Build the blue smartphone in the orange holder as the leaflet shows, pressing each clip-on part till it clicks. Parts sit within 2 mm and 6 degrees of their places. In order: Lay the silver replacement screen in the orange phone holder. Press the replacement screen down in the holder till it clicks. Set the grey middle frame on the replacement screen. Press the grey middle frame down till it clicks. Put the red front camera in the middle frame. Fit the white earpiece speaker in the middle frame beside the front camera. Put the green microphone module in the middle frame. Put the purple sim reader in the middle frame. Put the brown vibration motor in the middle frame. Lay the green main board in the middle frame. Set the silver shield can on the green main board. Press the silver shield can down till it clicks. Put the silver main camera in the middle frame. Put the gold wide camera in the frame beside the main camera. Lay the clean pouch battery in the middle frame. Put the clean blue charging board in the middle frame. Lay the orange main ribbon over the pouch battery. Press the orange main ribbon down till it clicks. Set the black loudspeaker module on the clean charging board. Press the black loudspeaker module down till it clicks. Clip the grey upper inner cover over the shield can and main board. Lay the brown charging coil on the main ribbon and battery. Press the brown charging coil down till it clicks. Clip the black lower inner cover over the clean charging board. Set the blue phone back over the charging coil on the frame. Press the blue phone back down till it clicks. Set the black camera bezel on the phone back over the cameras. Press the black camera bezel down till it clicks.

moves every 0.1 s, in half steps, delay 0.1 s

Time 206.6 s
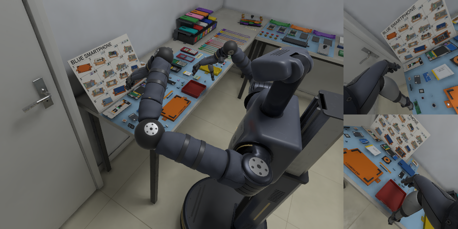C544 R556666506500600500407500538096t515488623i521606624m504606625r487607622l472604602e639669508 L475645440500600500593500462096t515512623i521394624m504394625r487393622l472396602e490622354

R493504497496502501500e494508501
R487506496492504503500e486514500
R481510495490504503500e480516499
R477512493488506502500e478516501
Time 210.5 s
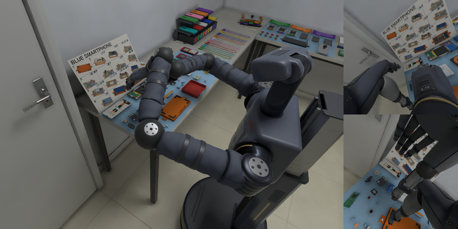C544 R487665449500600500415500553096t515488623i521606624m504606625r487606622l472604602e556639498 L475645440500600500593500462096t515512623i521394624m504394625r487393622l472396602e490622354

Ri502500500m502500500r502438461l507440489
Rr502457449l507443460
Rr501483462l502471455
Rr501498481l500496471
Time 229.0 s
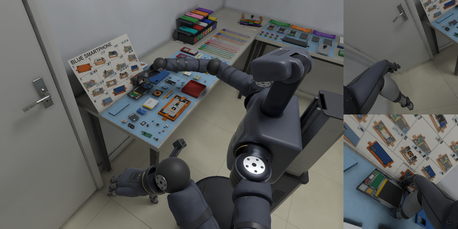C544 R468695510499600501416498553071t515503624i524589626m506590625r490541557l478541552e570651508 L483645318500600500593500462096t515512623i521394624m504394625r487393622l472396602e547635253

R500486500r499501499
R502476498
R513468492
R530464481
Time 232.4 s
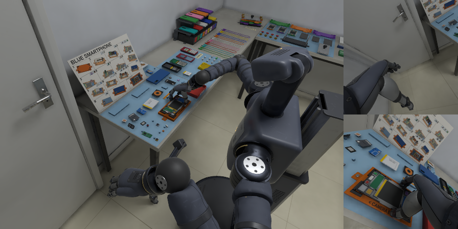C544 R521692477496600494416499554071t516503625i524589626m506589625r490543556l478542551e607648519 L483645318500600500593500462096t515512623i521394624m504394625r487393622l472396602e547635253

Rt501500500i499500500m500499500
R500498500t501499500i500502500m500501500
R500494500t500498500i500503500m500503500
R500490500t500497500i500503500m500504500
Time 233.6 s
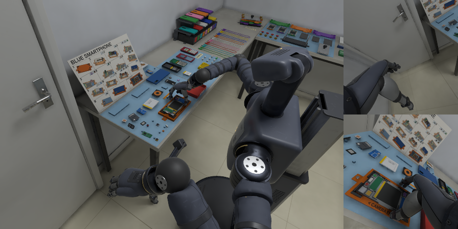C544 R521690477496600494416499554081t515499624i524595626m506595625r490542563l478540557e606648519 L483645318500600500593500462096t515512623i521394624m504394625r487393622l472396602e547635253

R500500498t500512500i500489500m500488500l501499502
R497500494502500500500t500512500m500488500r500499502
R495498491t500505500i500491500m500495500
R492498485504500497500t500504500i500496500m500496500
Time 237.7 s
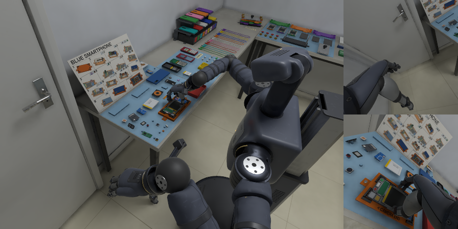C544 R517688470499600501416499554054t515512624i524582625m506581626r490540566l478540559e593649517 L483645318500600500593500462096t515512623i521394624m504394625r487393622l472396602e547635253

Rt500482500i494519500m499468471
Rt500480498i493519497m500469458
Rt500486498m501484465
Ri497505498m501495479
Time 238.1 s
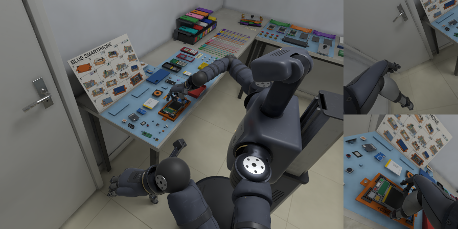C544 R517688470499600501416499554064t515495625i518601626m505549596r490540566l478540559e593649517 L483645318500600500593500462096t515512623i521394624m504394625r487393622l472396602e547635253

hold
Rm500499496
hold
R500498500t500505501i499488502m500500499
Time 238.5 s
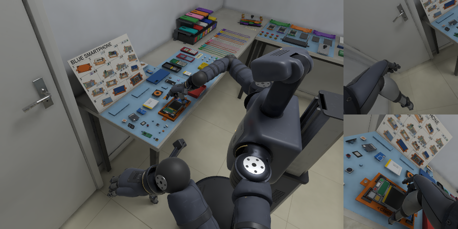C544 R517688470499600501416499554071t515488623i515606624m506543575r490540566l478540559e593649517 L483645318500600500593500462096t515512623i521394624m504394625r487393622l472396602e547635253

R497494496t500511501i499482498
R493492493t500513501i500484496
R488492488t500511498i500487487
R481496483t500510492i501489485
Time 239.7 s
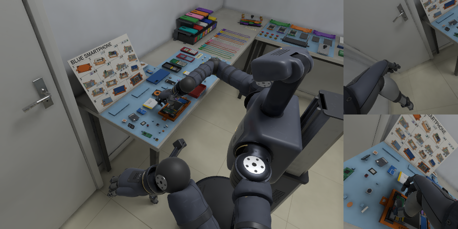C544 R501687454499600501417499556014t517526606i517567607m506544574r490540566l478540559e569650507 L483645318500600500593500462096t515512623i521394624m504394625r487393622l472396602e547635253

R455498454t501501500m500500501r500500501
R455500454500502500500t500503499i500497500m500500501r500500501
R457500458t502517493i503485492m500500497r500501498l500501498
R462500461498502500500t500501501i500502501m499500500r500501500l500501500e460494464
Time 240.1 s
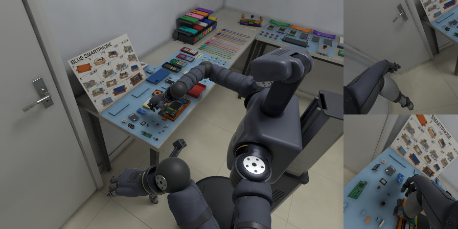C544 R491687444500600501418499558008t517529605i518561606m506543574r490540566l479539559e556650498 L483645318500600500593500462096t515512623i521394624m504394625r487393622l472396602e547635253

R467500467m500500501r500500501l500500501
R471502470r500500501
R476510475500502500500
R481522483
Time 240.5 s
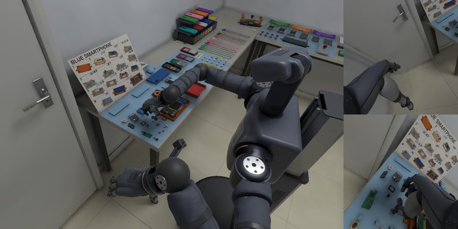C544 R484687436500600500419500559010t517530606i518565608m506543574r490540566l479539560e548650490 L483645318500600500593500462096t515512623i521394624m504394625r487393622l472396602e547635253

R488532490
R493536493
R498530498
R500520500
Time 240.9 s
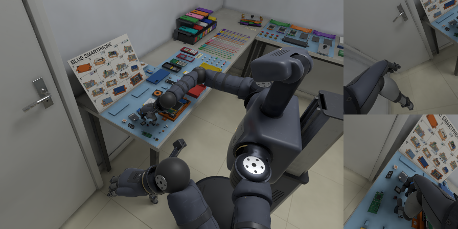C544 R481694434500600500419500559010t517529607i518565608m506543574r490540566l479539560e546653487 L483645319500600500593500462096t515512623i521394624m504394625r487393622l472396602e547635253

R502512500
R500506500
R500502500
R500502502
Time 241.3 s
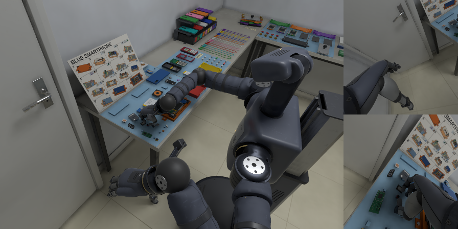C544 R481696434500600500419500559010t517529607i518565608m506543574r490540566l479539560e547655486 L483645318500600500593500462096t515512623i521394624m504394625r487393622l472396602e547635253

hold
hold
hold
R500504500t500505500i500495500
R500510500500498500500
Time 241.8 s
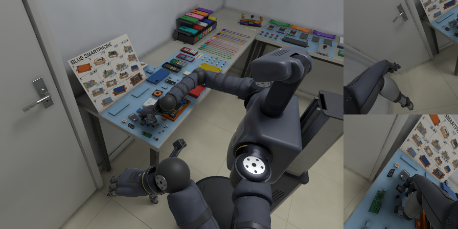C544 R481696434500600500419500559010t517529607i518565608m506543574r490540566l479539560e547655487 L483645318500600500593500462096t515512623i521394624m504394625r487393622l472396602e547635253

Ri500495500
Ri501495500
Rt500501500i501495500
Rt500501500i501494500
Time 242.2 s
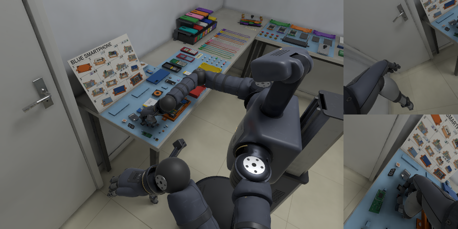C544 R481698434500600500419500558002t517534607i518559608m506543574r490540566l479539560e547656487 L483645318500600500593500462096t515512623i521394624m504394625r487393622l472396602e547635253

Rt500503500i500495500
Ri500495499
Rt500499499i500499499
Rt501501498i501497498m500500499r500500499l500500499
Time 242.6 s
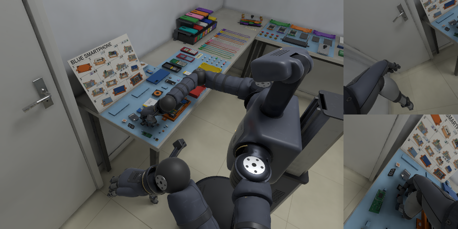C544 R481698434500600500419500558000t517535607i519554609m506543574r490540566l479539560e547656487 L483645318500600500593500462096t515512623i521394624m504394625r487393622l472396602e547635253

R500498500t501503497i501496497m500500497r500500497l500500497
R500494500l501500497
R500488500m500500497r500500497
R504482501t500504499m500500497r500500497l501501497
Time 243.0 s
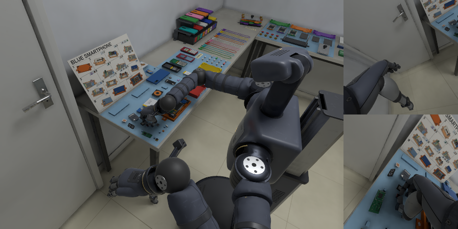C544 R481697434500600500419500559000t518535606i519554608m507543571r490540563l479539557e547655487 L483645318500600500593500462096t515512623i521394624m504394625r487393622l472396602e547635253

R516474512m500500497e508482515
R534470525m500500497r500500497l500500498e523482531
R559478544498500502500m500500497r500501498l500501498e549490555
R582490560496500503500
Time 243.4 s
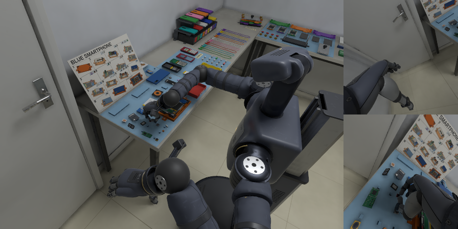C544 R486691438499600500419500558000t518535607i519554608m507544568r490540560l479540554e549652490 L483645318500600500593500462096t515512623i521394624m504394625r487393622l472396602e547635253

R593498569496500501500
R591502567496500501500m500501499r499501499
R568508550
R543510532
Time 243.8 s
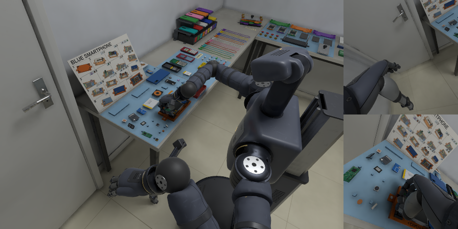C544 R505691452498600497419500559000t518535607i519554608m507544566r490541559l479541553e567653506 L483645319500600500593500462096t515512623i521394624m504394625r487393622l472396602e547635253

R521506515500502500500
R507504505
hold
R500502500
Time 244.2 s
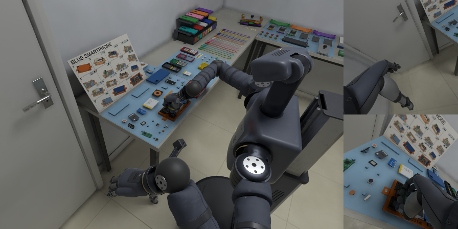C544 R509692455497600497419500559000t518535607i519554608m507544565r490542559l479541553e575654510 L483645318500600500593500462096t515512623i521394624m504394625r487393622l472396602e547635253

hold
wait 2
R502502502498506500500
R503504506498510500500
R503506504500508500500e498496500
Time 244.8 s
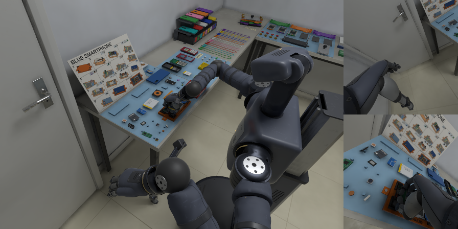C544 R510693455497600496421500561000t518535607i519554608m507544565r490542559l479541553e575654510 L483645318500600500593500462096t515512623i521394624m504394625r487393622l472396602e547635253

R502506502
R500506500
R500508500
R500506500
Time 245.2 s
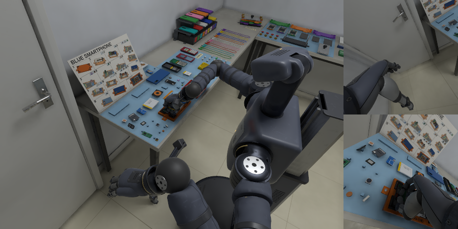C544 R510694456497600496423500563000t518535607i519554608m507544565r490542559l479541553e575654510 L483645318500600500593500462096t515512623i521394624m504394625r487393622l472396602e547635253

R500504500
hold
hold
hold
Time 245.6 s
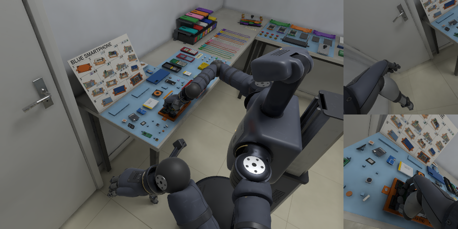C544 R510695456497600496423500563000t518535607i519554608m507544565r490542559l479541553e575654509 L483645318500600500593500462096t515512623i521394624m504394625r487393622l472396602e547635253

Rt500502499i500498499
Rt501500500i500499500
R500496500t500498500i500502500
R500494500t500497500i500503500
R500492500t499496500i499507500m500500501r500500501l500500501
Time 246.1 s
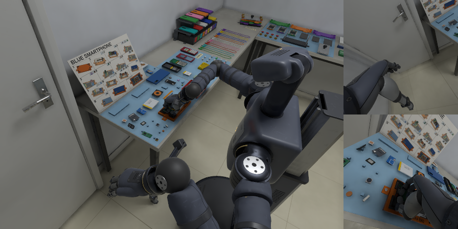C544 R510695456497600496423500563000t518534607i519554608m507544565r490542559l479541553e575654509 L483645318500600500593500462096t515512623i521394624m504394625r487393622l472396602e547635253

R500492500t500499500m500499505r500498503
R502490500m500500506r500498503l500499502
R502488500t500501500m500500506r500498503l501498503
R500490500t500501500m500499503r500500502l501498503
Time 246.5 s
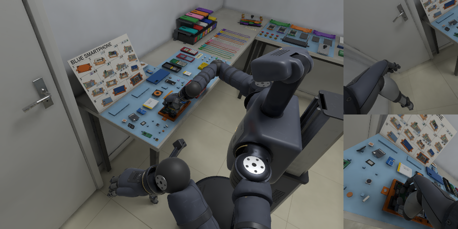C544 R510693456497600496423500563005t518532607i518561608m507544570r490540561l478540555e574654509 L483645318500600500593500462096t515512623i521394624m504394625r487393622l472396602e547635253

Rm500500502r500500502l501499503
R500498500m499500502r500500502l500500502
Rr500500502l500500502
Rm500500501
Rr500501501
R500500498t500496500i500504500r500501501
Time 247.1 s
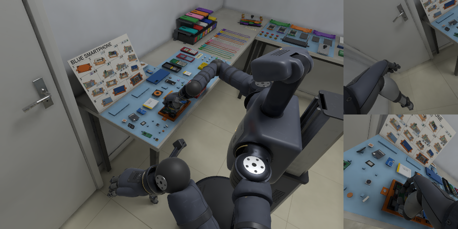C544 R510692456497600496423500563004t518533607i518561608m506543574r490540565l479539559e574653509 L483645318500600500593500462096t515512623i521394624m504394625r487393622l472396602e547635253

R497496480498506502500t500495500i500505500
R491496457496514503500e452502475
R487502429495522505500e422488455
R485510413495528507500e405474438
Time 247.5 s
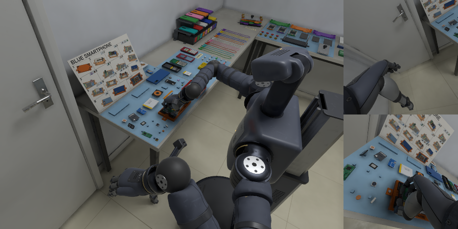C544 R509691449495600495427500569011t518529607i518566608m506543574r490540566l479539559e569653507 L483645319500600500593500462096t515512623i521394624m504394625r487393622l472396602e547635253

R486518423497526505500e418476442
R490522445497518505500e444484454
R496520472498510502500e472488478
R499516494e491488493
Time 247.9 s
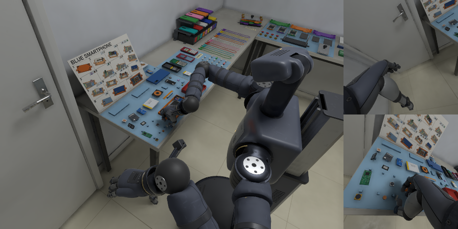C544 R506695434490599493440500580011t518528607i518566608m506543574r490540566l479539559e552649494 L483645318500600500593500462096t515512623i521394624m504394625r487393622l472396602e547635253

R500510500e498486502
R500504500e498484500
Re498484500
Re500486502
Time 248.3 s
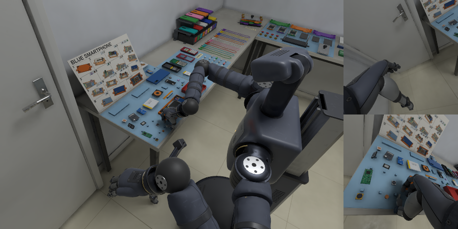C544 R506697434490599493440500580011t518528607i518566608m506543574r490540566l479539559e551646493 L483645318500600500593500462096t515512623i521394624m504394625r487393622l472396602e547635253

Re498482498
Le500502500
R500502500
Re500492502
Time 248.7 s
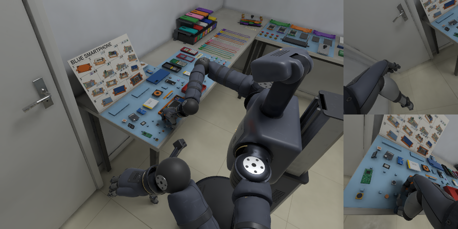C544 R506697434490599493440500580011t518528607i518566608m506543574r490540566l479539559e551643493 L483645318500600500593500462096t515512623i521394624m504394625r487393622l472396602e547636253

hold
hold
R500502500e500494502
R500504500e498488498
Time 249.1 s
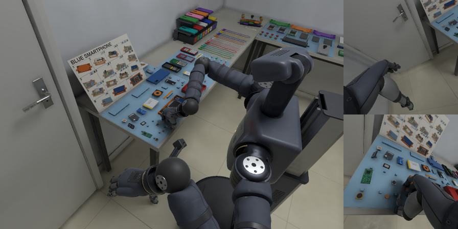C544 R506697434490599493440500580011t518528607i518566608m506543574r490540566l479539559e550642493 L483645318500600500593500462096t515512623i521394624m504394625r487393622l472396602e547635253

R500508500e498486498
R500510500e498488498
R500510500e498496500
R500508500
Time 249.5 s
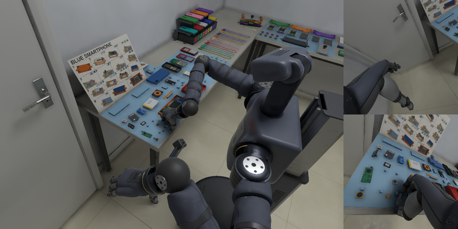C544 R506699434490599493440500580011t518528607i518566608m506543574r490540566l479539559e550639493 L483645318500600500593500462096t515512623i521394624m504394625r487393622l472396602e547635253

hold
R500502500
hold
hold
hold
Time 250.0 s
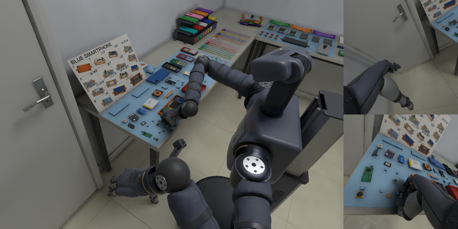C544 R506700434490599493440500580011t518528607i518566608m506543574r490540566l479539559e550640493 L483645318500600500593500462096t515512623i521394624m504394625r487393622l472396602e547635253

Rt500505500i500495500
hold
Ri500495500
Rt500502500i501495500
Rt500498499i500498499
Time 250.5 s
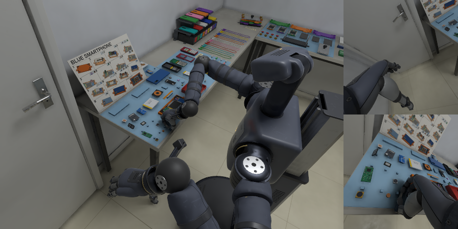C544 R506700434490599493440500580005t518532607i518561608m507543574r490540566l479539559e550640493 L483645318500600500593500462096t515512623i521394624m504394625r487393622l472396602e547635253

Rt500500498i501497498m500500498r500500498l500501498
Rt500501498i500498498m500500497r500500497l501500497
Rt500504499i500497499m500500497r500500497l501500497
Ri500497499m500500497r500500497l501501498
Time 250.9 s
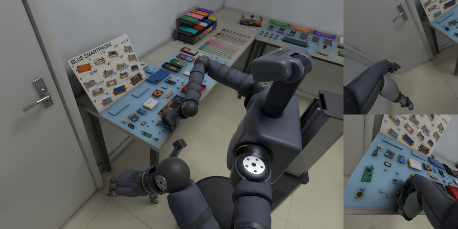C544 R506700434490599493440500580005t518532605i518560607m507544572r490540564l479539557e550640493 L483645318500600500593500462096t515512623i521394624m504394625r487393622l472396602e547635253

Rm500500497r500500497l500500498
Ri501496499m500500497r500500497l500500498
Rm500500497l500501498
hold
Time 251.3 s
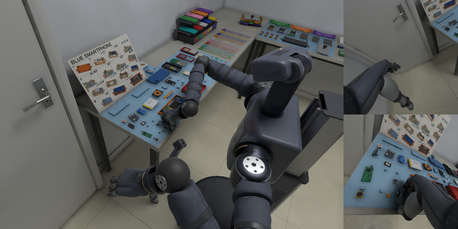C544 R506700434490599493440500580004t518533606i518560608m507544568r490540560l479539554e550640493 L483645318500600500593500462096t515512623i521394624m504394625r487393622l472396602e547635253

Rm500501498r500501499l500501499
hold
R500496502
R500494502i500496498r500501499
R500492500
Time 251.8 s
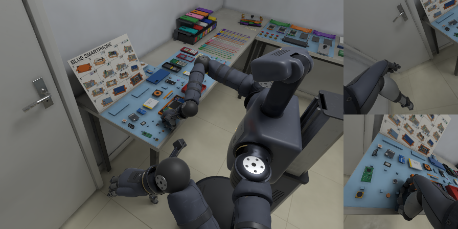C544 R506700434490599493440500580004t518533606i519560609m507545566r490541559l478541553e550640493 L483645318500600500593500462096t515512623i521394624m504394625r487393622l472396602e547635253

R500488500503500493500e495478495
R500480500512500484500e482454476 Le500500498
R498480498523500468500e464428451
R500488498537500450500e449410415
